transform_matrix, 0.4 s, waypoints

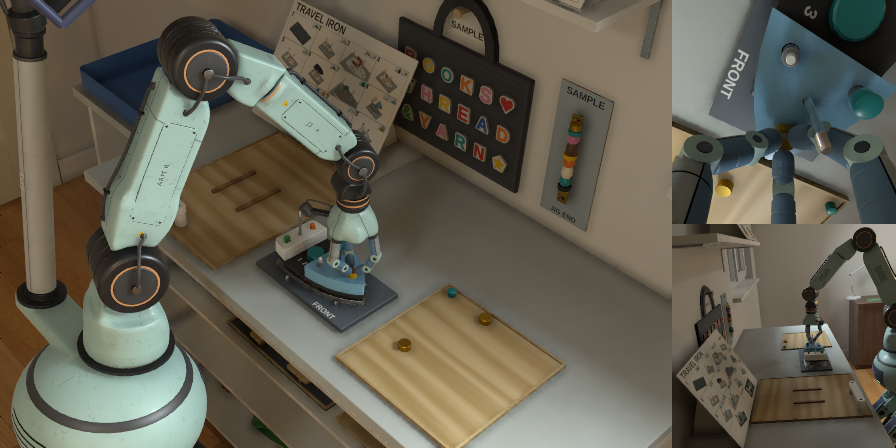R 359 -124 91, 0 0 -100, 100 -1 0, 9, tips 0 -11 144, 12 6 144, -12 6 145. Base. Camera -560 -1107 1261, 52 58 -62, 75 -66 0
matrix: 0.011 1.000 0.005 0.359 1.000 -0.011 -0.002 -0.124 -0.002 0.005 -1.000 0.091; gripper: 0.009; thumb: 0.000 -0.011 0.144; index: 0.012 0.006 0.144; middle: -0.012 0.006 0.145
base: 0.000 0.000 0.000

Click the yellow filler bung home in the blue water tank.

matrix: -0.004 1.000 0.008 0.361 1.000 0.004 0.002 -0.125 0.002 0.008 -1.000 0.085; gripper: 0.031; thumb: 0.000 0.017 0.124; index: -0.023 -0.013 0.110; middle: 0.023 -0.014 0.110
